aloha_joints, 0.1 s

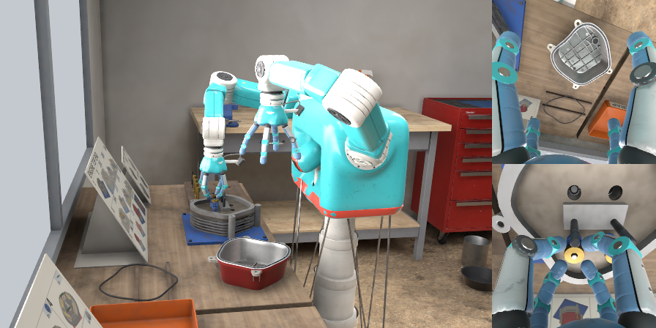R joints 101 37 -93 104 100 -70 37, 408 -64 929, 0 1 -100, 70 72 1, 27, tips 0 -20 122, 20 0 123, 0 20 122, -20 0 122. L joints 115 81 -76 128 -53 94 -132, 299 240 1140, -1 1 -100, -90 43 1, 126, tips 0 73 123, 73 0 123, 0 -73 123, -73 0 123. Torso joints 428. Base. Camera 600 1528 1469, -18 -95 -26, -98 17 3
[2.016, 1.412, -1.331, 2.242, -0.924, 1.632, -2.307, 1.00, 0.000, 0.073, 0.123, 0.073, 0.000, 0.123, 0.000, -0.073, 0.123, -0.073, 0.000, 0.123, 1.756, 0.648, -1.631, 1.807, 1.750, -1.222, 0.652, 0.21, 0.000, -0.020, 0.122, 0.020, 0.000, 0.123, 0.000, 0.020, 0.122, -0.020, 0.000, 0.122, 0.428, 0.000, 0.000, 0.000]

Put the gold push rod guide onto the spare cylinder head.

[2.016, 1.412, -1.331, 2.243, -0.924, 1.632, -2.307, 1.00, 0.000, 0.073, 0.123, 0.073, 0.000, 0.123, 0.000, -0.073, 0.123, -0.073, 0.000, 0.123, 1.755, 0.648, -1.631, 1.807, 1.750, -1.222, 0.653, 0.24, 0.000, -0.022, 0.123, 0.023, 0.000, 0.122, 0.000, 0.022, 0.123, -0.023, 0.000, 0.123, 0.428, 0.000, 0.000, 0.000]
